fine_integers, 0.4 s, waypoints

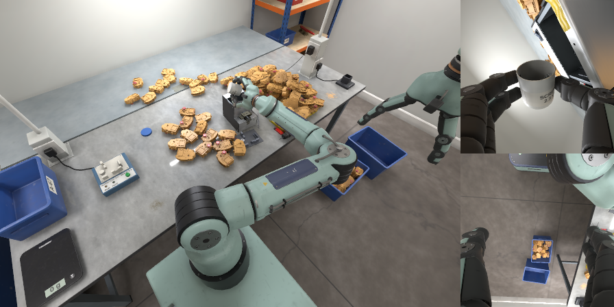R 592 51 432, 0 0 -100, 0 100 0, 152, tips 0 -92 177, 15 90 178, -15 90 178. L 580 720 211, 11 96 -25, -53 -16 -83, 50, tips 0 36 176, 15 -36 178, -15 -36 178. Camera 16 58 828, 37 47 -80, 78 -62 0
59160,5093,43239,-10,-31416,-8,15230,0,-9175,17672,1517,9013,17823,-1517,9013,17823,57960,71950,21064,-17433,5837,2911,4966,0,3643,17622,1517,-3563,17766,-1517,-3583,17775

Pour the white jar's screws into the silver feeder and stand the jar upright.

59162,5085,43259,-9,-31415,-9,15230,0,-9174,17672,1517,9011,17824,-1517,9011,17824,59087,71449,20668,-15852,7762,4953,3474,0,2554,17386,1517,-2740,17610,-1517,-2633,17589
